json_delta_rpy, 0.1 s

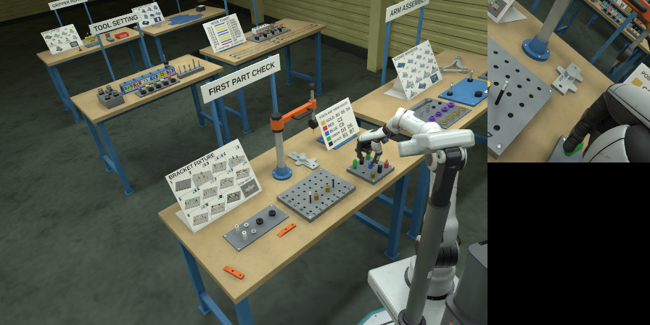R 629 -61 140, 1 2 -100, 87 49 1, 22, tips 21 36 176, 22 97 178, 9 62 105, -14 57 94, -31 55 85. Base. Camera -630 732 1211, 81 -13 -57, -25 -96 -14

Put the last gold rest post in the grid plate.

{"arm": {"position": {"x": 0.6, "y": -9.7, "z": -18.9}, "rotation": {"roll": 0.2, "pitch": 0.0, "yaw": -1.5}}}
